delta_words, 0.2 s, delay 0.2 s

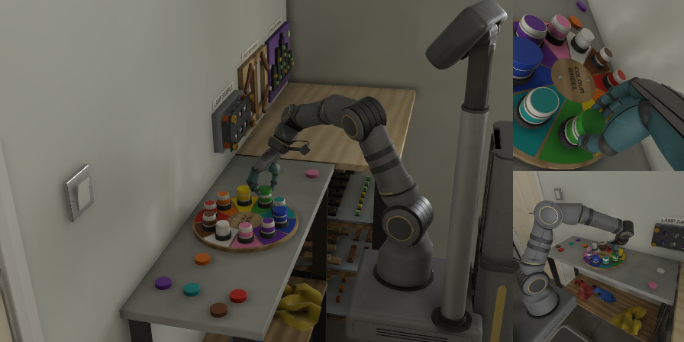R -8 886 1703, 0 100 0, -91 0 -42, 32, tips 13 17 104, 18 62 105, 3 61 105. Base. Camera 952, -2 44 90, 100 4 0

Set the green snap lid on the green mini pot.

R right 1 down 6 close 4t500499500i500501500m500501500 B500500500
